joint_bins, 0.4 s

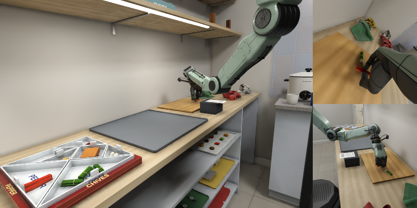R joints 31 43 64 -32 -87 57, 648 -451 33, 0 0 -100, -4 -100 0, 1, tips 22 41 128, 25 69 130, 8 53 81, -13 48 72. Torso joints 578. Base. Camera -56 850 333, 64 -74 -21, -76 -64 -4

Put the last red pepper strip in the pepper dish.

128 128 129 128 127 128 0 128 128 128 128 128 128 128 128 128 127 129 128 128 128 128 128
